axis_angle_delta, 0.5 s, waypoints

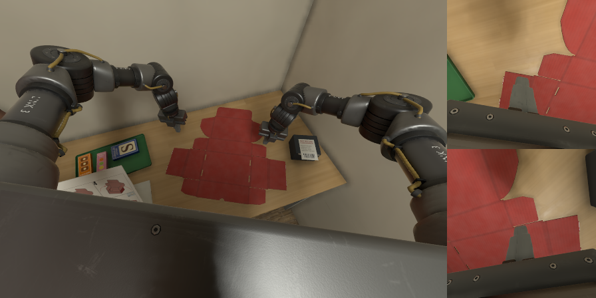R 562 -130 893, 7 11 -99, -7 -99 -12, 0. L 566 292 907, 0 0 -100, 0 -100 0, 0. Base. Head 8 60. Camera 116 9 1565, 49 7 -87, 14 -99 0

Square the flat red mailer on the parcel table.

right position: 0.6 -5.1 1.4; rotation: -0.78 0.44 0.44 8.3; gripper: 0.0
left position: 0.0 0.0 0.0
base: 0.0 0.0 0.0
